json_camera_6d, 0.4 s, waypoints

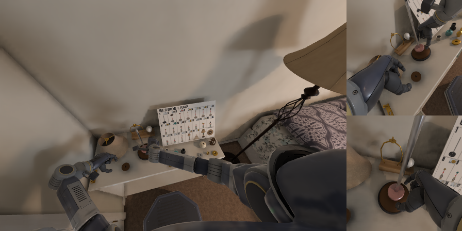R -176 225 800, -37 58 72, 3 -77 64, 41, tips 15 8 124, 15 85 125, 6 44 64, -10 43 57, -22 41 51. L -344 283 660, 21 65 73, -20 76 -62, 26, tips 15 -18 124, 15 -76 126, 6 -44 74, -10 -40 66, -21 -39 60. Base. Camera 832, 0 -64 -77
{"right": {"position": [-0.176, 0.225, 0.800], "rotation": [-0.927, -0.264, -0.267, 0.035, -0.769, 0.639], "gripper": 0.041, "thumb": [0.015, 0.008, 0.124], "index": [0.015, 0.085, 0.125], "middle": [0.006, 0.044, 0.064], "ring": [-0.010, 0.043, 0.057], "little": [-0.022, 0.041, 0.051]}, "left": {"position": [-0.344, 0.283, 0.660], "rotation": [0.956, 0.020, -0.292, -0.205, 0.758, -0.619], "gripper": 0.026, "thumb": [0.015, -0.018, 0.124], "index": [0.015, -0.076, 0.126], "middle": [0.006, -0.044, 0.074], "ring": [-0.010, -0.040, 0.066], "little": [-0.021, -0.039, 0.060]}, "base": [0.000, 0.000, 0.000]}

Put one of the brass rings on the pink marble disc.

{"right": {"position": [-0.127, 0.204, 0.773], "rotation": [-0.927, -0.263, -0.268, 0.034, -0.769, 0.638], "gripper": 0.047, "thumb": [0.015, 0.004, 0.124], "index": [0.015, 0.089, 0.125], "middle": [0.006, 0.044, 0.074], "ring": [-0.010, 0.040, 0.064], "little": [-0.021, 0.039, 0.058]}, "left": {"position": [-0.344, 0.283, 0.660], "rotation": [0.958, 0.025, -0.286, -0.205, 0.757, -0.621], "gripper": 0.026, "thumb": [0.015, -0.018, 0.124], "index": [0.015, -0.076, 0.126], "middle": [0.006, -0.044, 0.073], "ring": [-0.010, -0.040, 0.065], "little": [-0.021, -0.039, 0.060]}, "base": [0.000, 0.000, 0.000]}
